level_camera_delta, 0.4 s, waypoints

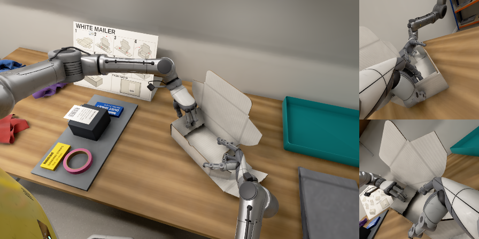R 144 676 430, -82 28 50, 53 5 85, 103, tips 9 -7 133, 25 111 135, 7 112 135, -11 44 72. L 43 697 595, 11 99 -12, -67 16 72, 29, tips 15 -30 133, 26 -75 135, 7 -76 135, -11 -44 68. Base. Camera 754, 2 76 65, 100 -3 0

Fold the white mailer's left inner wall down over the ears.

R502509500500501503499t501502500i500501500m494502500r500500500 L502505508499515499492t500495499i499504499m500505499r500500500 B500500500
